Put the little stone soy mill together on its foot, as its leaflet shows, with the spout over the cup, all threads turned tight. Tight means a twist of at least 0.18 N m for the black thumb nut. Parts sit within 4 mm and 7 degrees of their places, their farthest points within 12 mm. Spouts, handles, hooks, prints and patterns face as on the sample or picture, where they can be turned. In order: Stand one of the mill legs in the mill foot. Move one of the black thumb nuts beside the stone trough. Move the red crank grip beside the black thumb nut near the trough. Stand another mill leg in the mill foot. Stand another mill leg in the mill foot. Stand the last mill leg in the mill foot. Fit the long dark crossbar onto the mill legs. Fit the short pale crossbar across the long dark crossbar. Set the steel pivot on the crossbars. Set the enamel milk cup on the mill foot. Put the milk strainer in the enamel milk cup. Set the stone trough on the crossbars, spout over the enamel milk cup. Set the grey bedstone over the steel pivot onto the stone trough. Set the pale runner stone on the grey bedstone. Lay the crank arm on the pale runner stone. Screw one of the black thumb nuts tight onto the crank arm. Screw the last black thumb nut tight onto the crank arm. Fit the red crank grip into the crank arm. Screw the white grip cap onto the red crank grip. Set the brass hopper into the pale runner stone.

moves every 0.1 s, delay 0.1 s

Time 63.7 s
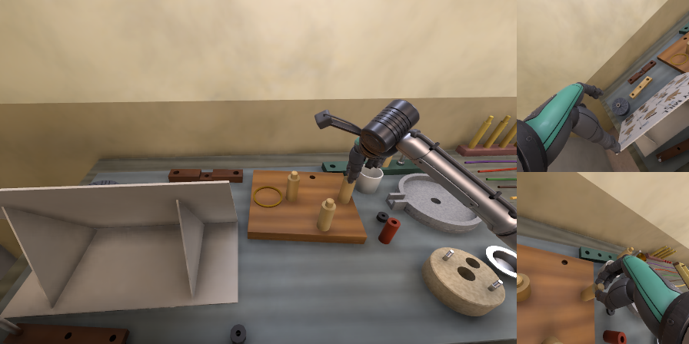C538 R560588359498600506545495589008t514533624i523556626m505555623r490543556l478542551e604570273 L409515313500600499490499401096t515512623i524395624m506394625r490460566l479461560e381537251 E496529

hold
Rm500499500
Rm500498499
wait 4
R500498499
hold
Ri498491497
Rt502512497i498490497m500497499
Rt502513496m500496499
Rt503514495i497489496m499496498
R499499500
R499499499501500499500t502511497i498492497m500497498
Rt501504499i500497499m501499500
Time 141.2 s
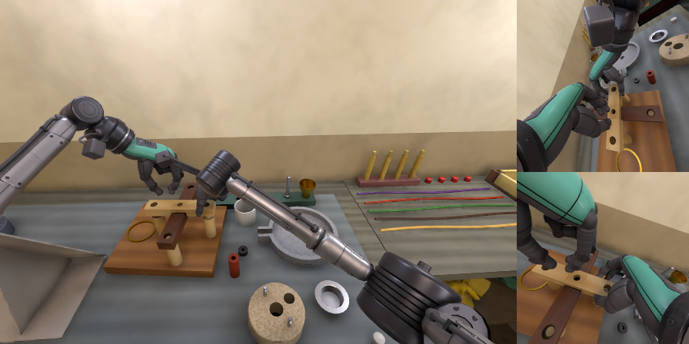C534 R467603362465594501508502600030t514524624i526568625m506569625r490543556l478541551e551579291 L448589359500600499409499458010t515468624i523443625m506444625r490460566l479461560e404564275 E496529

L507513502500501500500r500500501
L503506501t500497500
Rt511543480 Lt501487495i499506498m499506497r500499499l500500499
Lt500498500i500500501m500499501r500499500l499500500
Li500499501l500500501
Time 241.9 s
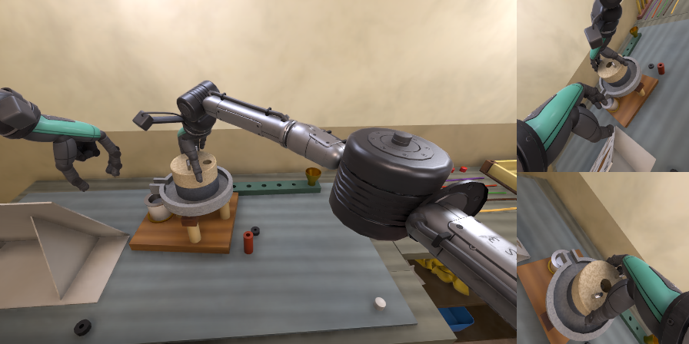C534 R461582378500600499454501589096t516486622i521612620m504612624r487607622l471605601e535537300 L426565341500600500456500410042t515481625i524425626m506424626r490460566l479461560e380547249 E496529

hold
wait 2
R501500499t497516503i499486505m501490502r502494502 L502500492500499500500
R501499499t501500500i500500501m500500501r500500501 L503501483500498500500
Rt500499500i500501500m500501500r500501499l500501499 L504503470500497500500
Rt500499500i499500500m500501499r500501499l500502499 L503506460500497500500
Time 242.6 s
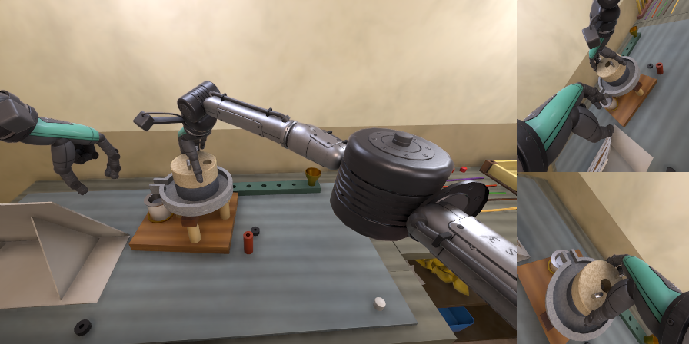C534 R461582378500600499454501589096t516486622i522615620m504613624r487609622l471605601e536537300 L426566338500600500457500410042t515481625i524425626m506424626r490460566l479461560e378547246 E496529

R500499498t499499500i499499499m500502498r500502498l500503498 L498511453500496500500
R500498498i500501498m500503497r500503498l500503498 L491515450500495500500
R500492499500498500500t500495496i500507493m500507493r500507495l500508494 L482520453500495500500
R500485499500496500500t500488491i500514487m500510491r501508494l499512491 L474524459500495499500e507464436
R502473498500493500500t500490493i500511492m500507495r500509494l500510492 L466526467499495499500e512470448
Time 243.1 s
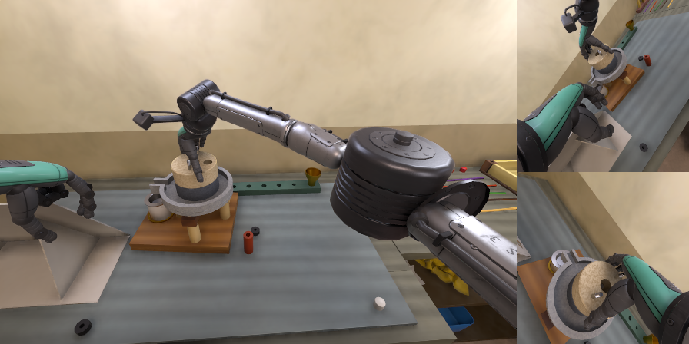C534 R461581378500600499453501588096t515481621i521617617m504617620r487612619l471609598e536537300 L423573315499600501464500407042t515481625i524425626m506424626r490460566l479461560e374532218 E496529

R505463497500491500500t498496496i500504498m500501499l500504497 L460527474499495499500e513478458
R512460493500489500500t499501500i500497503m500497502l501499501 L456529481499495500500
R522465488500488500500i500495504e536485506 L454528486500495500500
R533476481500487500500i500495504 L453527489500495501500
R542487475499487500500i500496504 L452526491500495501500
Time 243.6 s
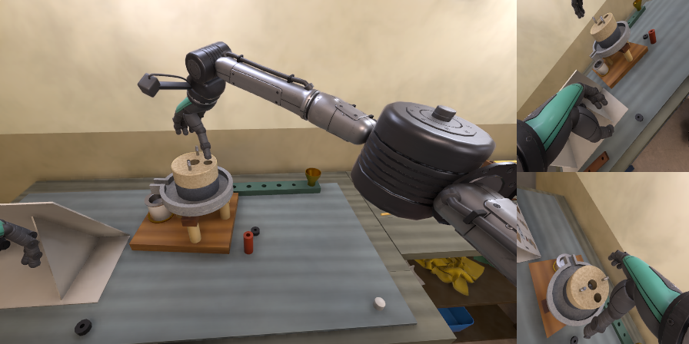C534 R466564375500600499439501579096t514473614i521625611m504621616r487621613l472617592e544530302 L402588302501600500473500404042t515481625i524425626m506424626r490460566l479461560e380522198 E496529

R546495471499487500500i500496503 L451526494500495500500
R547500470499487500500 L451526495500495500500
R546503470499487500500e557509490 L451526497500495501500
R546505471499486500500e553509486 L450526498500495501500
R546507471499486500500 L451527500500494500500
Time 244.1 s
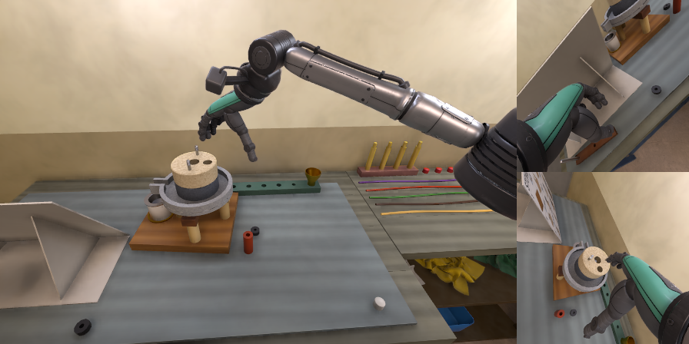C534 R488561361500600500422500563096t515473614i521620615m504620616r487621613l472617592e576532301 L377602299501600500482501402042t515481625i524425626m506424626r490460566l479461560e380524197 E496529

R545509471498487500500 L452529501500494500500
R545511471498487499500 L454530503500495501500
R545512472499486499500 L457532504500495501500
R545513472499486500500 L464531506500496501500
R545514472499487500500 L473528506500496501500
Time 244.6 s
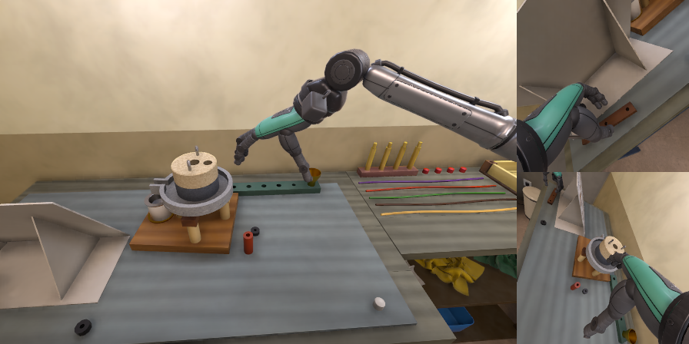C534 R512565346500600500409500542096t515473614i521620615m504620616r487621613l472617592e600539290 L352618300501600500491500400042t515481625i524425626m506424626r490460566l479461560e376533206 E496529

R545515472499487500500e533505468 L484520506500497501500
R545517472498486499500 L492513504
R544518473498486499500 L497506502
R543519473499487500500
R543519474499487500500
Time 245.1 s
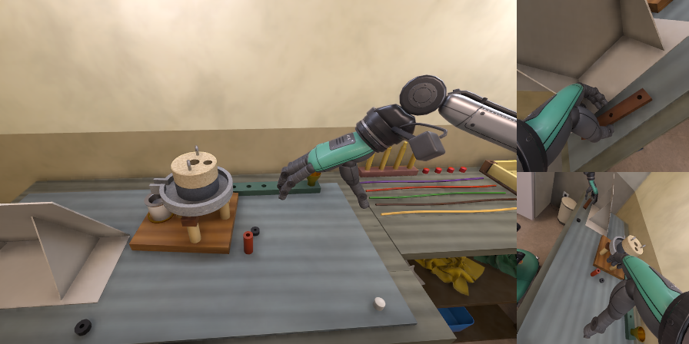C534 R533572333500600500402500521096t515473614i521620615m504620616r487621613l472617592e617542273 L343627302500600500495500400042t515481625i524425626m506424626r490460566l479461560e374538214 E496529

R542519475499487500500
R536518478499489500500
R529515482499491500500 L500500500
R521511487499493499500
R513507492499496499500
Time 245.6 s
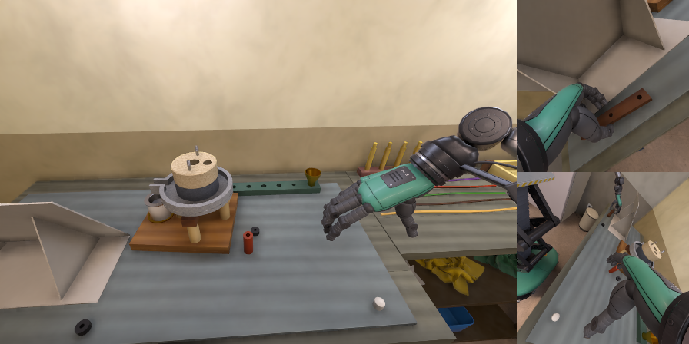C534 R554582320500600500400500497096t515473614i521620615m504620616r487621613l472617592e626542256 L343627302500600500495500400042t515481625i524425626m506424626r490460566l479461560e374538214 E496529

R506503496499498500500
R502501499
hold
hold
hold
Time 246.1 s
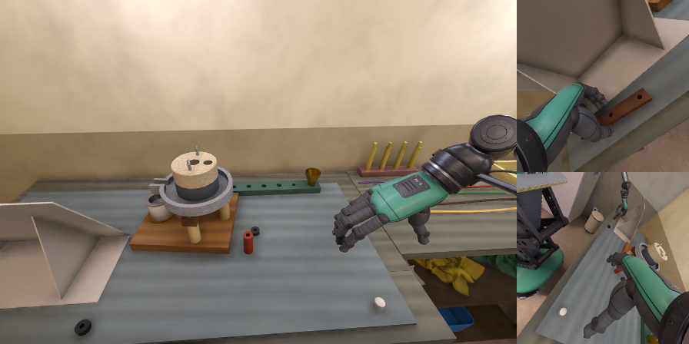C534 R558584317500600499400500493096t515473614i521620615m504620616r487621613l472617592e627542254 L343627302500600500495500400042t515481625i524425626m506424626r490460566l479461560e374538214 E496529

hold
R500500501
R500501501
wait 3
E507505
E525519
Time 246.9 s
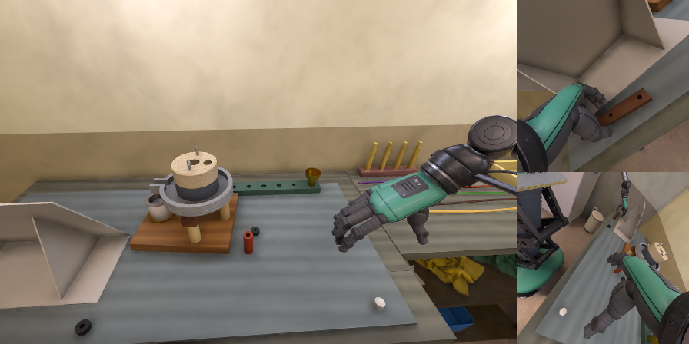C534 R558584318500600499400500493096t515473614i521620615m504620616r487621613l472617592e627542254 L344627302500600500495500400042t515481625i524425626m506424626r490460566l479461560e374538214 E496529

E544533
E550538
E537528
hold
hold
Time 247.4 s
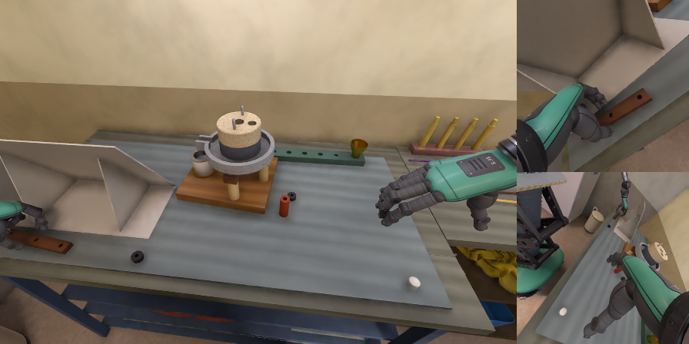C542 R574581307500600499401500512096t515473614i521620615m504620616r487621613l472617592e630539231 L361624332500600500476500403042t515481625i524425626m506424626r490460566l479461560e374535240 E507537

hold
hold
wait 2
L501505500500499500500
L501510501t500497500i500503500m500504500
L500512501t500495500i500506500m500506500
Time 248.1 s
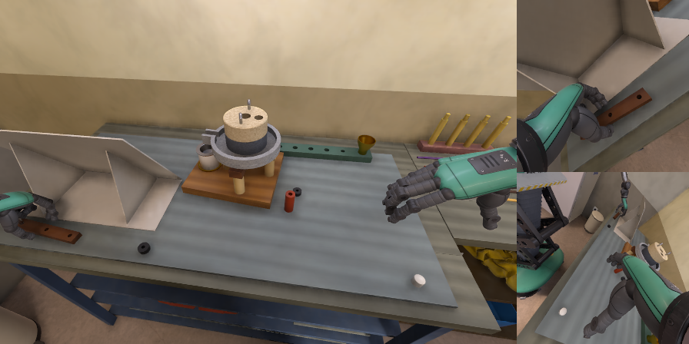C543 R575581306500600499401500514096t515473614i521620615m504620616r487621613l472617592e630539230 L362625334500600500476500403042t515481625i524425626m506424626r490460566l479461560e374534242 E508538

L500509500t500494500
L500505499t500495500i500506500m500506500
L500502500t500495500i500506500m500506500
Lt500495500i500506500m500506500
Lt500495500i500506500m500506500
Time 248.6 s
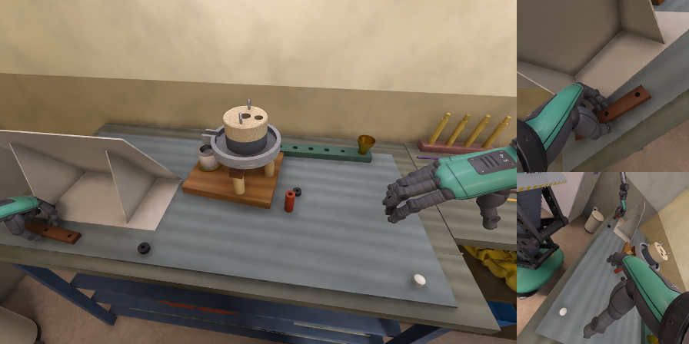C543 R575581306500600499401500514096t515473614i521620615m504620616r487621613l472617592e630539230 L362629335500600500476500403027t515475625i524434626m506433626r490460566l479461560e374536244 E508538

L500500500t501495499i499503499m500502499
L500500500500500499500t501487496i499505498m500505497r500500498l500500498
Lt502480494i498508497m500508496r500500497
L500500500500500500500t502478493i498510497m500510496l501500497
Li498511497r500500497
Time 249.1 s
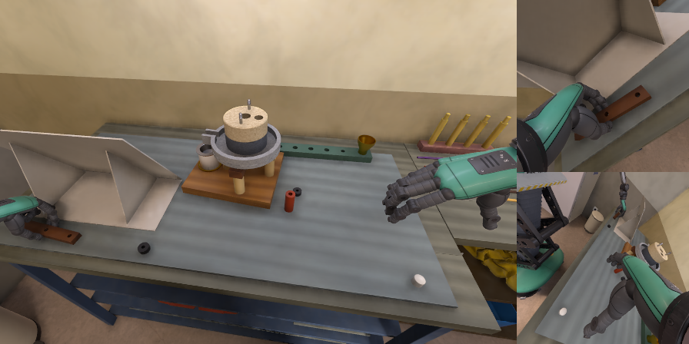C543 R575581306500600499401500514096t515473614i521620615m504620616r487621613l472617592e630539229 L362629334501600500476500403023t515473624i524435625m506435625r490460564l478461558e375536244 E508538

Lr500500497l501499497
L501498500t502480494
L502492500r500500497l500500498
L505485498l500500498
L517476495r500499497l500500498
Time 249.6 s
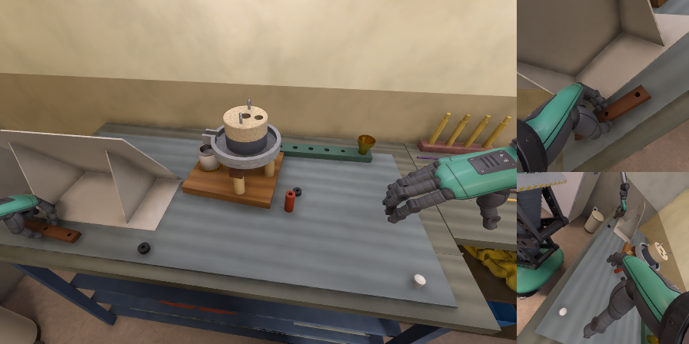C543 R575581306500600499401500514096t515473614i521620615m504620616r487621613l472617592e630539229 L363627334501600500476500403023t515473624i523435626m506435625r490460560l479460554e375535243 E508538

L531470494
L543472493r500499498l500499498
L550478492
L555484493
L556487493i499511497r500499499l500499499e502489495
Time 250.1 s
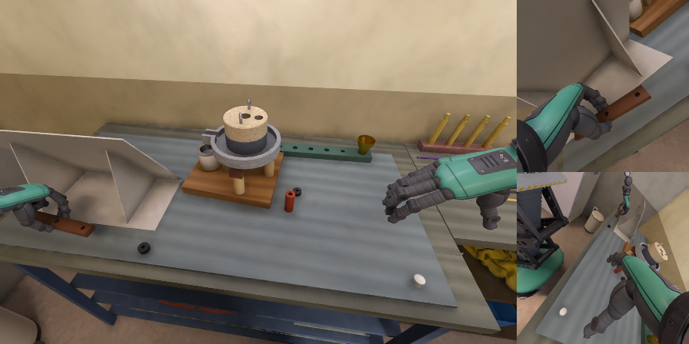C543 R575581306500600499401500514096t515473614i521620615m504620616r487621613l472617592e630539230 L382614331500600500476500403023t515473624i523435626m506435625r490459557l478459552e374527234 E508538

L557489493e501495497
L557490494500500499500
L557489495t501480494r499499499
L556490494
L552489496
